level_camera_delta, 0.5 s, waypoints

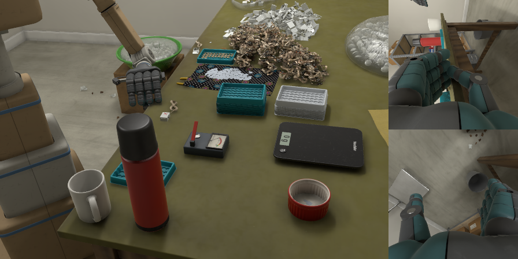R -532 541 406, 0 100 0, 88 0 47, 156, tips 0 -96 181, 43 93 184, 14 93 184, -14 93 184, -43 93 184. L -211 679 1174, 11 17 -98, -1 98 17, 0, tips 0 -3 173, 43 -18 183, 14 -18 183, -14 -18 183, -43 -18 183. Camera 1413, -4 56 83, 100 7 0

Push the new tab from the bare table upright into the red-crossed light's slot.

R500500500500500500500 L499501501501500501500t500492496i500510497m500510497r500511496l500511496
